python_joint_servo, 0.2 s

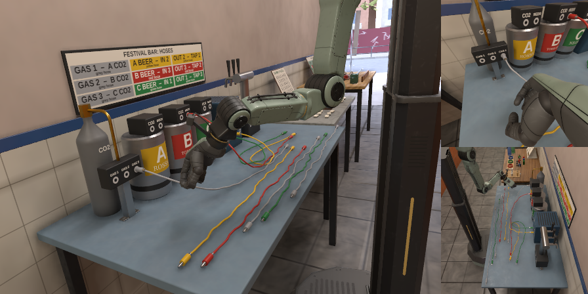R joints -50 6 90 -30 -75 118, 504 353 938, 28 50 -82, 61 -75 -26, 8, tips 22 37 129, 24 76 131, 8 52 89, -13 48 80. Torso joints 838. Base. Camera 130 1064 1309, 32 -90 -31, -95 -31 -9
arm.servo_j([-0.870, 0.100, 1.566, -0.522, -1.306, 2.060])
arm.gripper.move(0.008)
arm.move_thumb(0.022, 0.037, 0.129)
arm.move_index(0.024, 0.076, 0.131)
arm.move_middle(0.008, 0.052, 0.089)
arm.move_ring(-0.013, 0.048, 0.080)
torso.move(0.838)
base.move(0.000, 0.000, 0.000)

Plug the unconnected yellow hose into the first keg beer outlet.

arm.servo_j([-0.910, 0.073, 1.541, -0.548, -1.185, 1.923])
arm.gripper.move(0.009)
arm.move_index(0.023, 0.076, 0.131)
arm.move_middle(0.008, 0.053, 0.089)
arm.move_ring(-0.013, 0.049, 0.079)
base.move(0.000, 0.000, 0.001)
